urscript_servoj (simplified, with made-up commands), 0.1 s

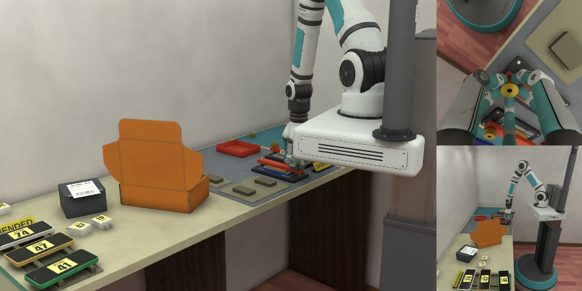R joints 38 33 131 0 16 -14, 352 -229 56, 0 0 -100, 91 -41 -1, 23, tips 0 -19 146, 19 -6 146, 13 16 146, -11 16 146, -18 -6 146. Torso joints 769. Base. Camera -323 1235 600, 54 -79 -28, -83 -56 -3
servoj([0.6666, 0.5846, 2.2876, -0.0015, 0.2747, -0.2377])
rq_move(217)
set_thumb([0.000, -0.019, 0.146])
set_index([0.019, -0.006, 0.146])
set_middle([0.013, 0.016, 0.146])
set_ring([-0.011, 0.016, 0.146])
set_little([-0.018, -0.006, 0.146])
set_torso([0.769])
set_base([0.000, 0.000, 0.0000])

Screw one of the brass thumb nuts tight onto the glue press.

servoj([0.6671, 0.5890, 2.2852, 0.0067, 0.2727, 0.2164])
rq_move(241)
set_thumb([0.000, -0.005, 0.139])
set_index([0.003, -0.002, 0.137])
set_middle([0.000, 0.002, 0.136])
set_ring([0.001, 0.002, 0.136])
set_little([-0.002, -0.002, 0.137])
set_base([0.000, 0.000, 0.0001])
